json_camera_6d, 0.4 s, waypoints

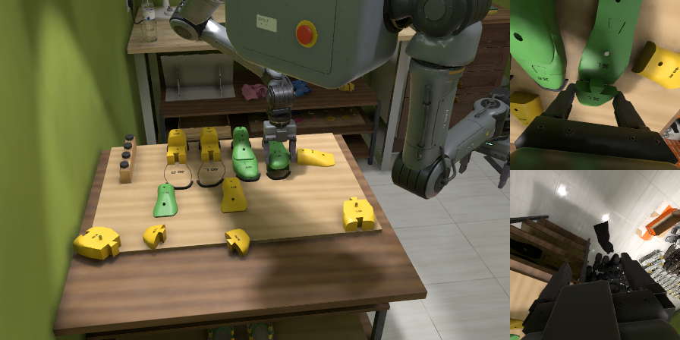R 607 13 1293, 1 83 55, 73 37 -57, 94. L 77 -38 1538, 2 87 49, 99 -7 9, 70. Base. Camera 892, -1 -83 -55
{"right": {"position": [0.607, 0.013, 1.293], "rotation": [0.683, -0.408, 0.606, 0.730, 0.373, -0.572], "gripper": 0.094}, "left": {"position": [0.077, -0.038, 1.538], "rotation": [-0.114, -0.486, 0.866, 0.993, -0.069, 0.092], "gripper": 0.070}, "base": [0.000, 0.000, 0.000]}

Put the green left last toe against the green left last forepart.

{"right": {"position": [0.607, 0.013, 1.293], "rotation": [0.683, -0.407, 0.606, 0.730, 0.373, -0.573], "gripper": 0.094}, "left": {"position": [0.078, -0.031, 1.542], "rotation": [-0.114, -0.487, 0.866, 0.993, -0.069, 0.092], "gripper": 0.060}, "base": [0.000, 0.000, 0.000]}
